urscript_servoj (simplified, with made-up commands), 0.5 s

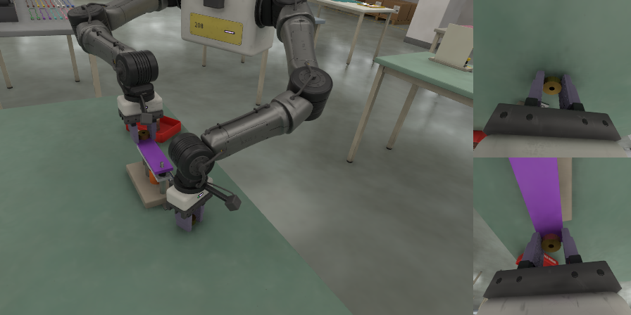R joints 78 3 -88 74 78 -88 10, 537 75 116, -1 0 -100, 88 -48 -1, 33. L joints 66 34 -80 63 74 -78 -66, 632 290 13, 0 -1 -100, 100 -9 0, 28. Torso joints 380. Base. Camera 1062 594 539, -75 -36 -55, -48 87 9
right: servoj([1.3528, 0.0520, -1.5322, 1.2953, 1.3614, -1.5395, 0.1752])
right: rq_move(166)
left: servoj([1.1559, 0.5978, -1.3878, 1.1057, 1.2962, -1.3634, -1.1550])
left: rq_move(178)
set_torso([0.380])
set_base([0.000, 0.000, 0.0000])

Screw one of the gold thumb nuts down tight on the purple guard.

right: servoj([1.3485, 0.1133, -1.5417, 1.4167, 1.3532, -1.5411, 0.2435])
right: rq_move(165)
left: servoj([1.1532, 0.5998, -1.3893, 1.1061, 1.2945, -1.3618, -1.1559])
left: rq_move(255)
set_torso([0.381])
